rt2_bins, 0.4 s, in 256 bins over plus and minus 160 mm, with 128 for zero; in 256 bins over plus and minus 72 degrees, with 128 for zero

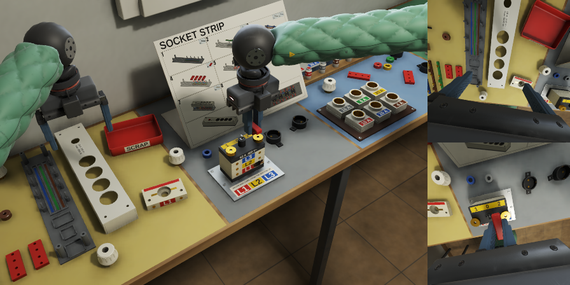R 760 -59 144, 0 0 -100, 9 -100 0, 15. L 870 306 200, 0 0 -100, 0 -100 0, 110. Camera 147 323 747, 68 -31 -67, -46 -89 -5

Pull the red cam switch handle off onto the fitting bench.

0 98 65 103 128 128 128 255 127 128 129 128 128 128 0
